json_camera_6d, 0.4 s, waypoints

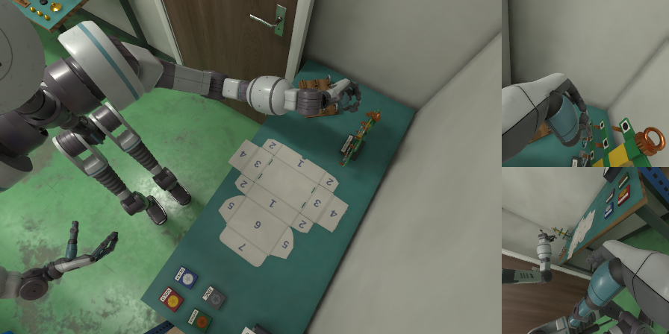R -589 241 1084, 25 -90 35, 93 32 16, 119, tips 21 -14 152, 30 130 154, 6 130 155. L 421 -252 1126, 80 38 47, -25 92 -32, 1, tips 24 -43 133, 27 -72 135, 9 -56 79. Base. Camera 1183, 0 -34 -94
{"right": {"position": [-0.589, 0.241, 1.084], "rotation": [0.254, -0.291, -0.922, 0.934, 0.321, 0.156], "gripper": 0.119, "thumb": [0.021, -0.014, 0.152], "index": [0.030, 0.130, 0.154], "middle": [0.006, 0.130, 0.155]}, "left": {"position": [0.421, -0.252, 1.126], "rotation": [0.548, -0.134, -0.826, -0.251, 0.915, -0.315], "gripper": 0.001, "thumb": [0.024, -0.043, 0.133], "index": [0.027, -0.072, 0.135], "middle": [0.009, -0.056, 0.079]}, "base": [0.000, 0.000, 0.000]}

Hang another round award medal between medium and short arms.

{"right": {"position": [-0.590, 0.241, 1.084], "rotation": [0.254, -0.292, -0.922, 0.934, 0.321, 0.156], "gripper": 0.119, "thumb": [0.021, -0.014, 0.152], "index": [0.030, 0.130, 0.154], "middle": [0.006, 0.130, 0.155]}, "left": {"position": [0.435, -0.220, 1.089], "rotation": [0.523, -0.104, -0.846, -0.388, 0.855, -0.345], "gripper": 0.000, "thumb": [0.025, -0.049, 0.130], "index": [0.028, -0.066, 0.132], "middle": [0.009, -0.056, 0.079]}, "base": [0.000, 0.000, 0.000]}
